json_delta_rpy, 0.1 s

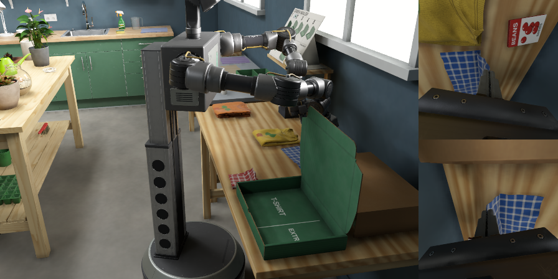R 640 -31 927, 27 20 -94, -78 -53 -33, 2. L 548 156 927, 28 -11 -95, 94 25 25, 2. Base. Camera 459 -1657 1658, -19 89 -41, 98 20 -2

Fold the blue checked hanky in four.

{"right": {"position": {"x": 3.3, "y": 0.7, "z": -0.5}, "rotation": {"roll": 0.2, "pitch": 0.2, "yaw": -0.3}, "grip": 0.00}, "left": {"position": {"x": 2.8, "y": 2.0, "z": 0.4}, "rotation": {"roll": 0.0, "pitch": 0.0, "yaw": 0.5}, "grip": 0.01}}
